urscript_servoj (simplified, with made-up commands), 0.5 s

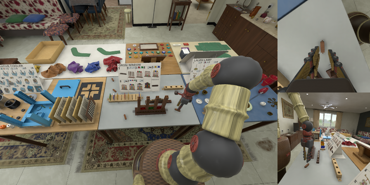R joints 21 12 41 99 0 30 93, 448 -168 75, -1 1 -100, -92 40 2, 28. Torso joints 230. Base. Camera 3 192 916, 58 1 -81, 1 -100 0
servoj([0.3653, 0.2049, 0.7190, 1.7294, -0.0067, 0.5255, 1.6242])
rq_move(201)
set_torso([0.230])
set_base([0.000, 0.000, 0.0000])

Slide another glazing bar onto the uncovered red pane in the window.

servoj([0.3663, 0.2257, 0.7323, 1.7175, -0.0225, 0.4890, 1.6401])
set_base([0.000, 0.000, -0.0001])
